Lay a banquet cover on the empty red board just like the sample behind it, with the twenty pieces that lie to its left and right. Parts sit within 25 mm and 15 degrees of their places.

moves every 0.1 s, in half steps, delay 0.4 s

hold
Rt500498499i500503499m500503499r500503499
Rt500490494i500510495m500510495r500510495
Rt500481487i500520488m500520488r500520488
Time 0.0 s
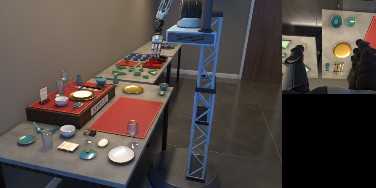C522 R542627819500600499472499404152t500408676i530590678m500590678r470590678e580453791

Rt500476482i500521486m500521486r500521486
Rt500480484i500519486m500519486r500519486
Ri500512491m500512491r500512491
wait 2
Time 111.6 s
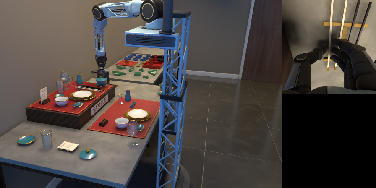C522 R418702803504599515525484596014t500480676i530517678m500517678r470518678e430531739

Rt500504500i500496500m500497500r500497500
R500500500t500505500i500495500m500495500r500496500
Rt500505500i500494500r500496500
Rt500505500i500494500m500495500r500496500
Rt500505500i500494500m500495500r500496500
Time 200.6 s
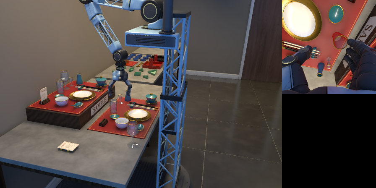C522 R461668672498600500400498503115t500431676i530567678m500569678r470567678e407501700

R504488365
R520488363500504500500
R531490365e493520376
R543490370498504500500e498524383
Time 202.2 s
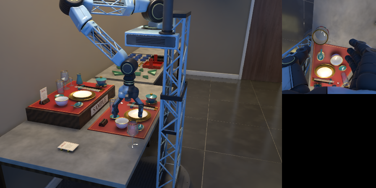C522 R487660571498600501401497513118t500429676i530569678m500570678r470569678e409513598

hold
hold
hold
R500520502t500506500i500498500m500497500r500497500
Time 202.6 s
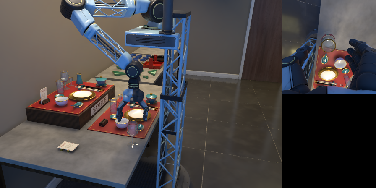C522 R490662567498600500401498513118t500429676i530569678m500570678r470569678e410515596

R500542502t500509500i500494500m500494500r500493500
R500568502t500512500i500491500m500491500r500490500
R500578500i500489500m500489500r500489500
R500572502i500489500m500489500r500488500
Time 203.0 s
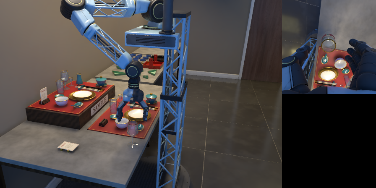C522 R490662567498600500401498513118t500429676i530569678m500570678r470569678e410517596

R500552502t500504500i500489500m500489500r500488500
R500534502t500504500i500489500m500489500r500488500e498538509
R500522500t500506500i500488500m500488500r500488500e498528509
R498512500t500508500i500488500m500488500r500489500e500512502
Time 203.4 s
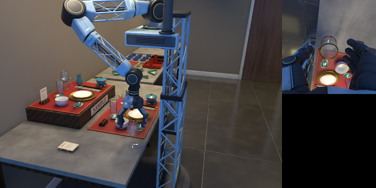C522 R491676568498600500401498513097t500440676i530559678m500560678r470558678e411530594

Rt500509500i500488500m500488500r500488500
Rt500510500i500489500m500489500r500495500
Rt500511500i500495500m500499500r500495500
Rt500507500i500496500r500496500
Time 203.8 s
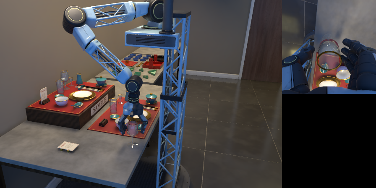C522 R490683568498600500401498513082t500443676i530548678m500548678r470546678e411535595

Rt500501499i500500499m500497499r500498499
Rt500502499i500498499m500492499r500498500
Rt500503499i500498499m500491498r500499499
R500496502t500506499i500497500m500491499r500497500
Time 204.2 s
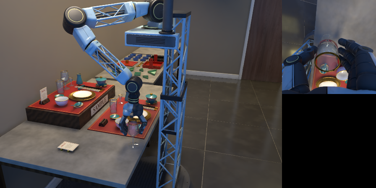C522 R490683568498600500401498513063t500452676i530535678m500538679r470536678e412535595

R499480502i500497500
R491464506
R465452525t500507499i500498500r500498500
R435448547
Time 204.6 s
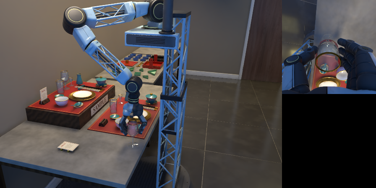C522 R490683568498600500401498513062t500453676i530533677m500538678r470533677e411535595

R413450566e461418592
R404456579
R403460585i500499500m500490499r500499500
R405464593
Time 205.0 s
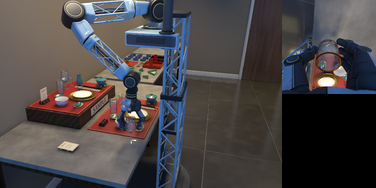C522 R483675572498600500401498513061t500454676i530530678m500539679r470530678e408524601

R413466599
R416468605e493424609
R426468611e499428613
R436470616e506436612
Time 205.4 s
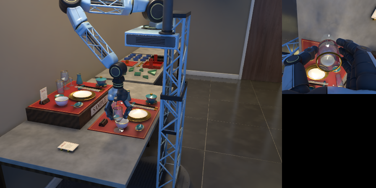C522 R463666590498600500401498513061t500454676i530529677m500539679r470529677e401506623

R447470622e514440608
R458470625e520444608
R472470630e525446613
R483472634502502500500e530450614
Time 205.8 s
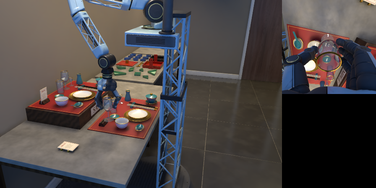C522 R449661609498600499401498513061t500454676i530529677m500539679r470529677e400495641

R495472633e536454615
R506472628e544456613
R516472626
R524474624
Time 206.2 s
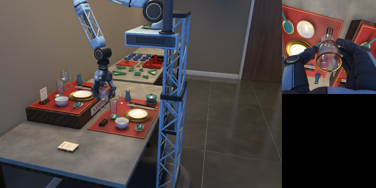C522 R440654639498600500401498513061t500454676i530529677m500539679r470529677e405480672

R533482620
R538494614
R543514609
R546536604
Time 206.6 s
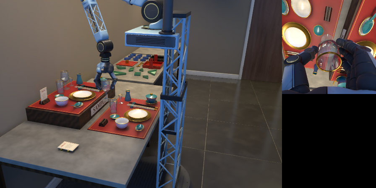C522 R443648665498600500401498513061t500454676i530529677m500539679r470529677e415471695

R544570588e531578604
R535594570502500500500e518606592
R523606544e504618567
R514602525e496614542
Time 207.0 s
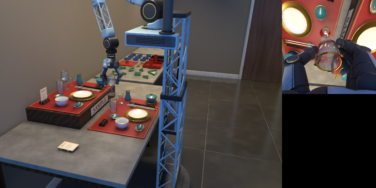C522 R450650685498600500401498513061t500454676i530529677m500539679r470529677e424470712

R506582509e491590521
R503558503e492564510
R500536500e492540502
R500522500
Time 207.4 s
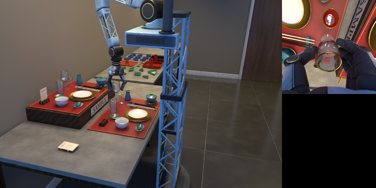C522 R457672699498600500401498513061t500454676i530529677m500539679r470529677e428496733

R500510500
R500504500
hold
hold
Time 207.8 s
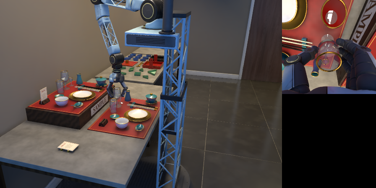C522 R457681699498600500401498513061t500454676i530529677m500539679r470529677e427506735

Rt500505500m500492498
R500500500t500502500m500497499
Rt500499500m500501500
Ri500501500r500501500
Rt500499500i500502500m500501500r500502500
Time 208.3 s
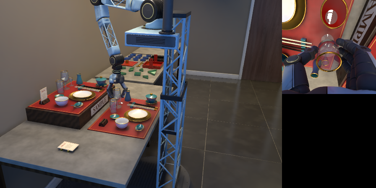C522 R457682699498600500401498513061t500454676i530529677m500539679r470529677e427507735

R500498498t500499500m500501500
R500482498t500497500i500504500m500503500r500504500
R500458500t500492499i500509500m500508499r500509500
R500428500t500490500i500516500m500510499r500516500
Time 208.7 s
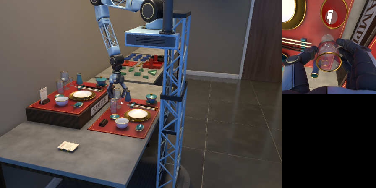C522 R457682699498600500401498513064t500453676i530529677m500540679r470529677e427507735

R501404496500502500500t500489500i500519500m500511499r500519500
R500390490500508500500t500489500i500518500m500510499r500518500
R498390484500514500500t500488500i500515500m500511500r500515500
R497414472498522499500t500488500i500513500m500511500r500513500
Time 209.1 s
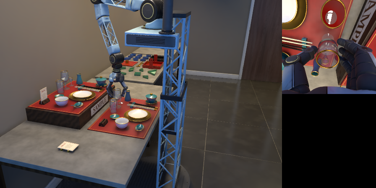C522 R457676699498600500401498513073t500449675i530536678m500545679r470536678e428498733

R496446458498534499500t500491500i500510500m500509500r500510500e515448484
R490486432500554498500t500495500e493506496
R484514409500572500500t500499500e476554504
R480530392500584500500t500501500
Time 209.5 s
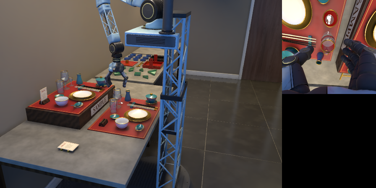C522 R457654697498600501402497520099t500436676i530557678m500558678r470557678e432475728

R478532384498590500500t500502500
R473532381498590500500t500502500
R469534380499588502500t500502500e469622508
R464534375499584502500e468630497
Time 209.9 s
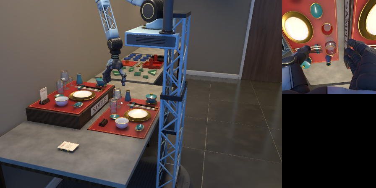C522 R455651684499600501415498553111t500430676i530564678m500564678r470564678e430478727

R459536372499580502500e468632487
R453536375498572500500e466628469
R449536376498564500500e469618458
R446534377499556502500e465602443
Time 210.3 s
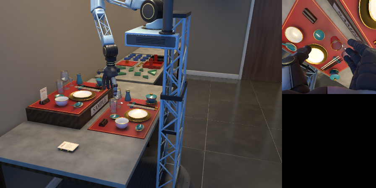C522 R449659657500600502471498596109t500432676i530564678m500564678r470564678e421507727

R442536380499548502500e467596432
R437536384499538502500e467580424
R433534385499528502500e468566419
R430534387499518502500e470556411
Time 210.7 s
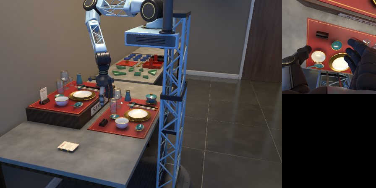C522 R439666631501600502522498597109t500433676i530564678m500564678r470564678e413531717

R426534390499512502500e472544410
R421534394499504502500e475538405
R419534396498496500500e478534402
R414534399498490500500e481524404
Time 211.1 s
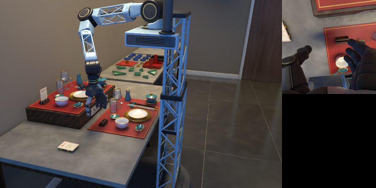C522 R426674606501600502547498588109t500433676i530564678m500564678r470564678e407546700

R410534402499486502500e486526400
R410532409499482502500
R418530417499480502500
R434522438499482502500
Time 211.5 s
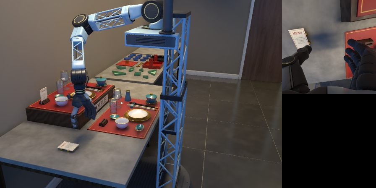C522 R412680586502600502549497587109t500433676i530564678m500564678r470564678e403551684

R453514460497486505500
R475506483
R493502498499498502500
hold
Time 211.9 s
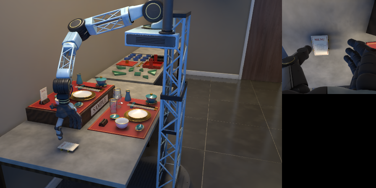C522 R393688565502600502538497593109t500433676i530564678m500564678r470564678e401557660

R500500500
R498502500t500502500i500498500m500498500r500498500
R499514502500498500500t500506500i500494500m500495500r500494500
R501530504t500509500i500491500m500491500r500491500
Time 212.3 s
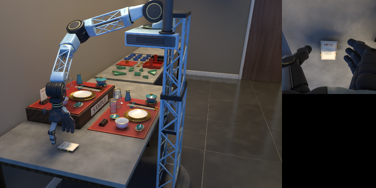C522 R389689561501600502534498594109t500433676i530564678m500564678r470564678e401558657

R500546502500498500500t500510500i500494500m500495500r500494500
R499554502i500494500m500495500r500494500e512538491
R500548502t500497500i500499500m500499500r500499500
R500538502t500499500i500497500m500497500r500497500
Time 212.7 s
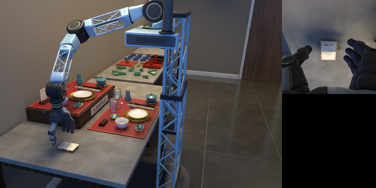C522 R389691562501600502533498594103t500436676i530561678m500562678r470561678e401560657

R499524502t500498500m500497500
R500518502t500503500
Rt500502500m500499500
Rt500506500i500497500m500498500r500497500
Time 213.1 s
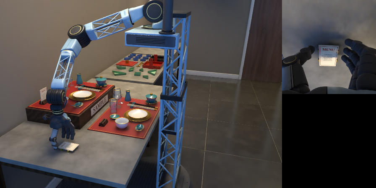C522 R389701562501600502533498594093t500441676i530555678m500557678r470555678e403566654

Rm500498500
Rt500506500m500497500
Rt500506500i500497500r500497500
R500500502t500506500i500497500m500497500r500496500
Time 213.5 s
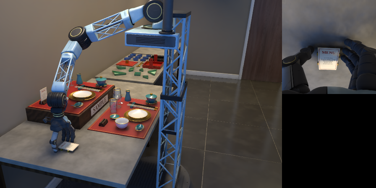C522 R389704562501600501533499594090t500441676i530554678m500554678r470554678e404567654

R500498502i500497500m500497500
Rt500505500m500496500
R500498500t500501500i500502500m500500501r500502500
Rt500499500m500501500
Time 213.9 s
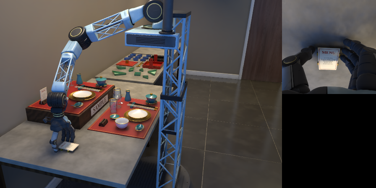C522 R389704562501600501533499594084t500445676i530550678m500552678r470551678e404567654

hold
hold
hold
hold
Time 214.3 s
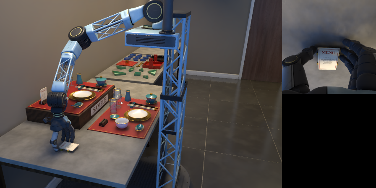C522 R389704562501600501533498594079t500448676i530550678m500550678r470550678e404567654

Rt500506500m500496500
hold
Rm500496500
Rt500505500m500496500
Rt500505500m500496500
hold
Rt500504500m500496500
